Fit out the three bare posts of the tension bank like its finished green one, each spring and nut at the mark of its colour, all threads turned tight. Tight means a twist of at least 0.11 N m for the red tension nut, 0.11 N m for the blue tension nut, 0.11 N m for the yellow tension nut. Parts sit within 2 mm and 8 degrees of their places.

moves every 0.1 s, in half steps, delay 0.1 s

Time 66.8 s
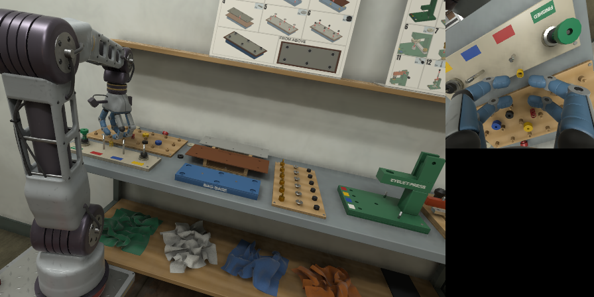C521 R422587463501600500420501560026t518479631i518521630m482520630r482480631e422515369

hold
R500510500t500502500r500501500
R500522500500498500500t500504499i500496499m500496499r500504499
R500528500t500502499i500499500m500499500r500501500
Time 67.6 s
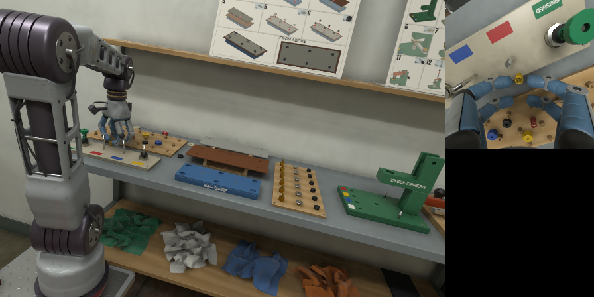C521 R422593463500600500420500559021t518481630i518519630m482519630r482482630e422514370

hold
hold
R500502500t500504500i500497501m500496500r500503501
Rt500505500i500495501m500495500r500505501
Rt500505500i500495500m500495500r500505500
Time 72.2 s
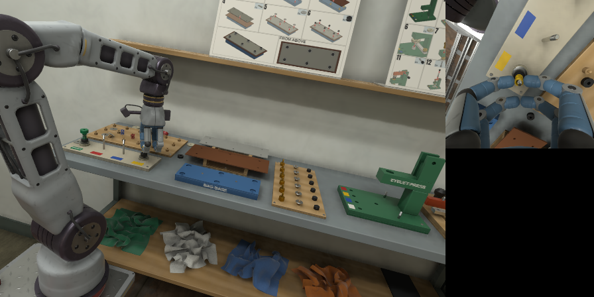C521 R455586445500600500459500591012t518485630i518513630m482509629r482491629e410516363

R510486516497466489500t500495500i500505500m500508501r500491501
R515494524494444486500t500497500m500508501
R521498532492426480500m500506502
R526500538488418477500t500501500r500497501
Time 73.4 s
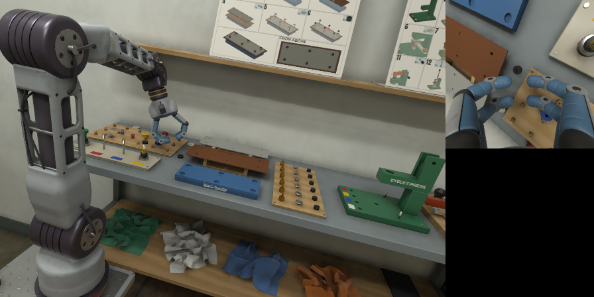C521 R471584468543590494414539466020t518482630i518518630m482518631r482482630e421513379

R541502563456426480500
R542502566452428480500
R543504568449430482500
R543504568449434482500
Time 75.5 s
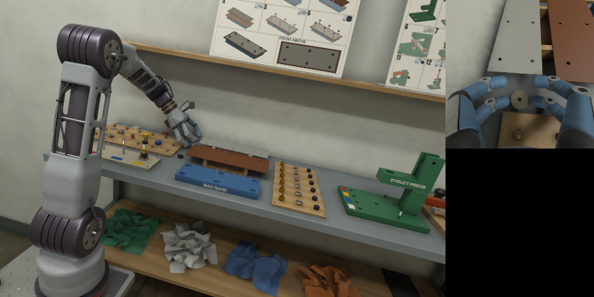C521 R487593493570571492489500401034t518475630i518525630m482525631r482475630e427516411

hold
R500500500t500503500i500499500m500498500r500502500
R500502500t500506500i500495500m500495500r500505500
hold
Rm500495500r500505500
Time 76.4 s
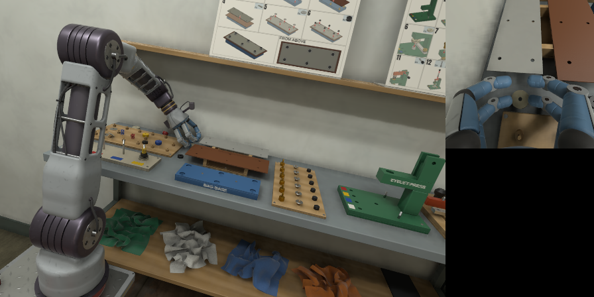C521 R487593493570571492489500401021t518481630i518519630m482521631r482479631e427516411

Rt500500499i500496498m500494497r500506497
R500496500t500501499
R500492500
R499486497
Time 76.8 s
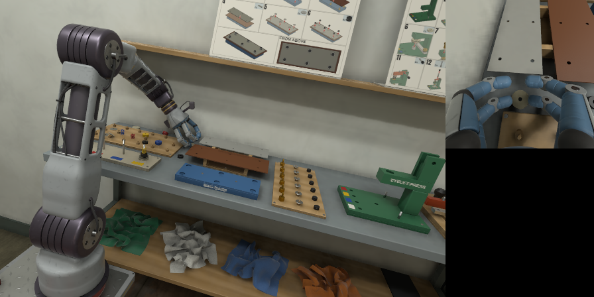C521 R487592493570571492489500401018t518481629i518515629m482521631r482480631e427516411

R486478485
R471466467498498499500
R442444439498494499500
R420428416500492500500
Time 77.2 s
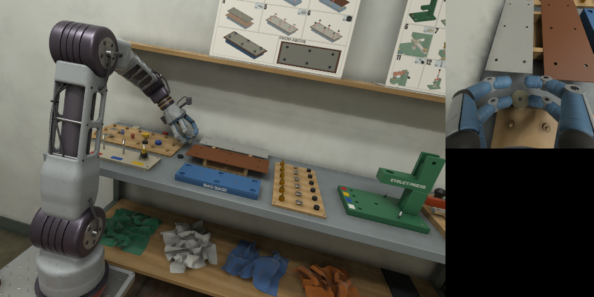C521 R481585487570571493490500400018t518481629i518515628m482521631r482480631e424515402

R405434402502492501500
R403452402500492500500
R406474407497492501500
R410490414497492501500
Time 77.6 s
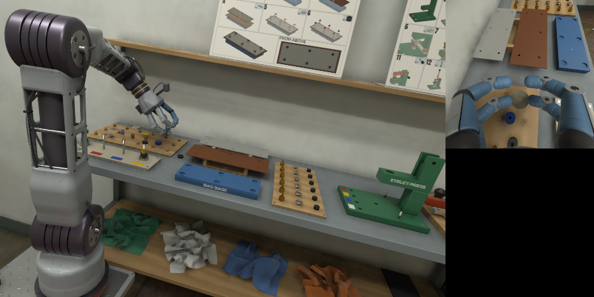C521 R464575470571570498496501400018t518481629i518515628m482521631r482480631e422513381

R415500424497492501500
R417502431500492500500
R422502441499492502500
R430502448497494501500
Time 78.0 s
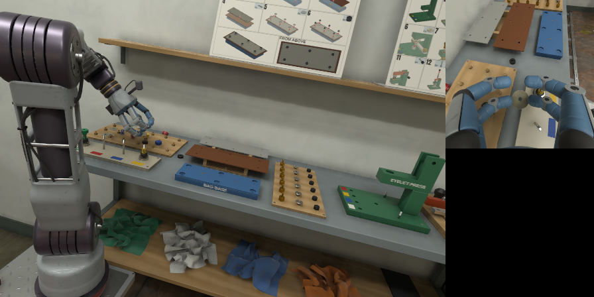C521 R445575453571570503504501400018t518481629i518515628m482521631r482480631e430516363

R448508465497496501500
R467514479
R484512491
R495506496
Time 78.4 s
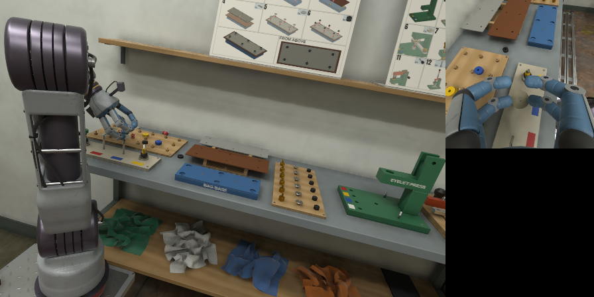C521 R438576448571570504506500400018t518481629i518515628m482521631r482480631e434517361

hold
R500500500
hold
R497502501500498500500
R497504501
R497508501
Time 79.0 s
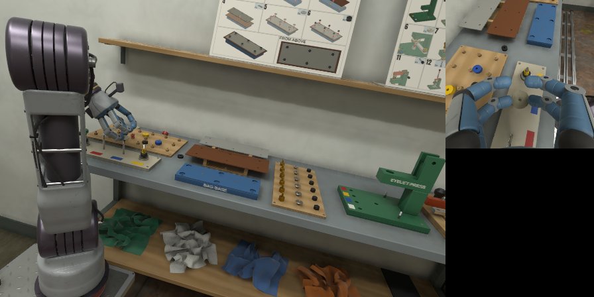C521 R437577448571571504506500400018t518481629i518515628m482521631r482480631e434517362

R499510502
R500512500
R500514500
R500520500
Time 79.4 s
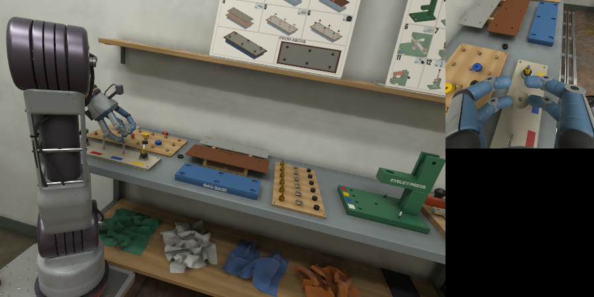C521 R437579448571571504506500400018t518481629i518515628m482521631r482480630e434516362

R500532500
R500540500
R500544500t500502500i500498500m500493498r500505499
R500536500
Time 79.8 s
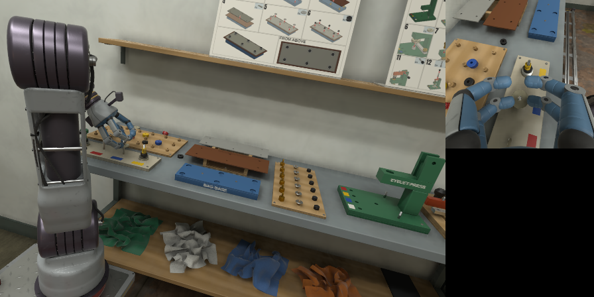C521 R437585448571571504506500400018t518481629i518515628m482519630r482484628e433516363

R500524500t500502500
Rt500500501i500504502m500499500r500496503
R501504503r500495503
Rr500494503
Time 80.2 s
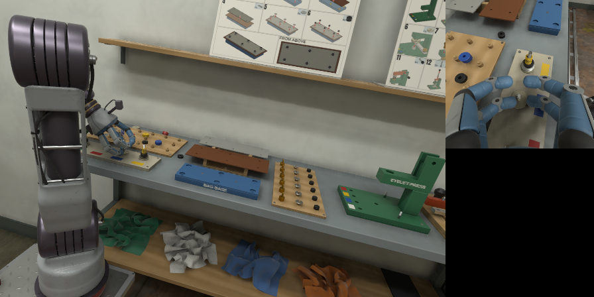C521 R437590448571571504506500400015t518483629i518514629m482518630r482487628e433516365

Rr500494504
R499500502m500498500r500494504
Rr500494504
Rt500499500i500502500m500499499r500492503
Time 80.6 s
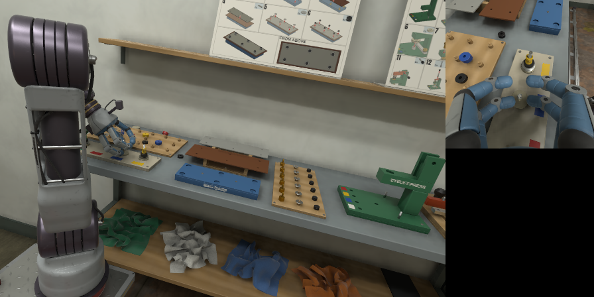C521 R437590448570571504506500400019t518482630i518517630m482519631r482484629e432516365

Rt500495500i500505500m500503499r500487503
R502500501t500492501i500508500m500507499r500483503
Rt500494500m500507499r500484502
R500498500m500505500r500493500
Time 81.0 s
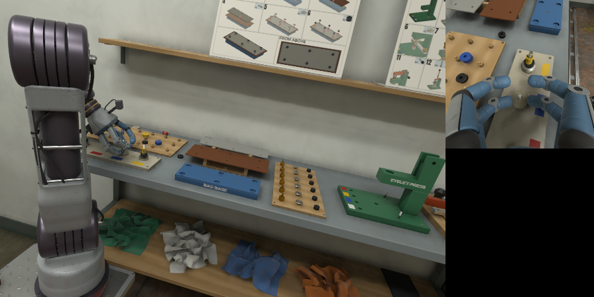C521 R437590448570571505507500400027t518478630i518521630m482521630r482476632e432516365

R500486500m500502500r500503498
R499470502502502501500r500506498
R499448504508506501500r500506499
R496432511518514504500
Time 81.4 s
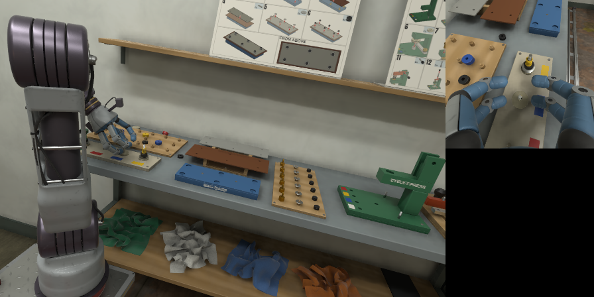C521 R437586448570571504505501400035t518475630i518526630m482526630r482472631e433516363

R497438522535528507500
R495454534551542510500
R493476542563552514500
R492490544568556518500
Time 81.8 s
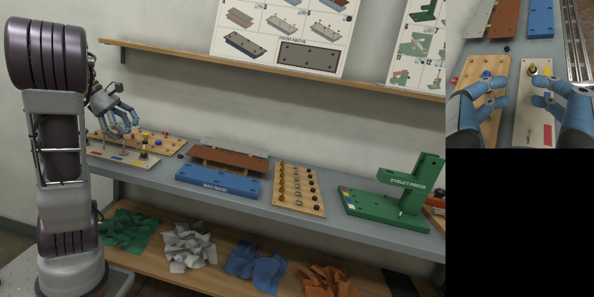C521 R437575452568573508488523403035t518475630i518526630m482526630r482475631e433516362

R492500544569558520500
R492500544569560522500
R492500546568562524500
R492500546567562526500
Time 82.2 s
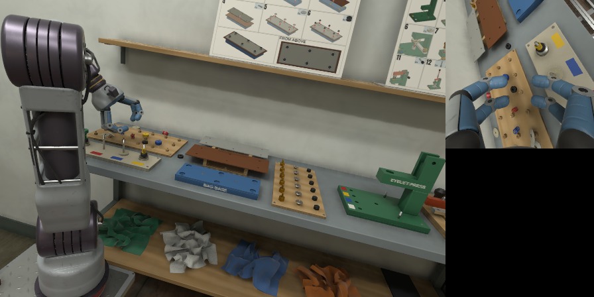C521 R435574461562576517448557437035t518475630i518526630m482526630r482475631e431516364

R492500546564560529500
R492500544564560531500
R492500544561562532500
R492500544560562534500
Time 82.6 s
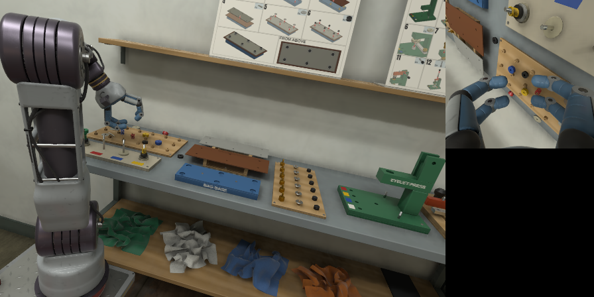C521 R433574471556578527420559494035t518475630i518526630m482526630r482475631e429515366

R492500544559562538500
R492500544559562540500
R492500546556564541500
R492500546556564543500
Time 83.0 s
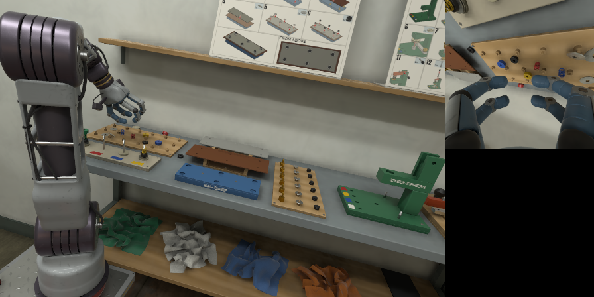C521 R431574481548579538420522555035t518475630i518526630m482526630r482475631e427515368

R492500544555562545500
R492500544552560546500
R492500544549562549500
R492500546549562551500
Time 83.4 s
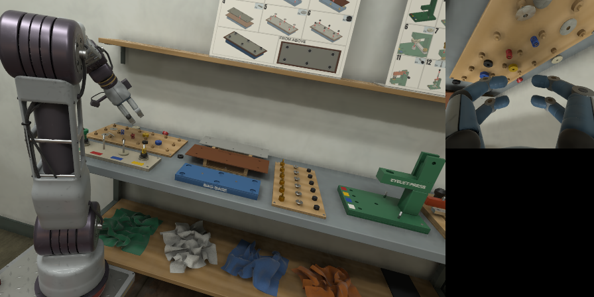C521 R429574491541578547452474584035t518475630i518526630m482526630r482475631e426514371

R492500544548560553500
R492502544548560553500
R492500544545560556500
R492502546544558558500
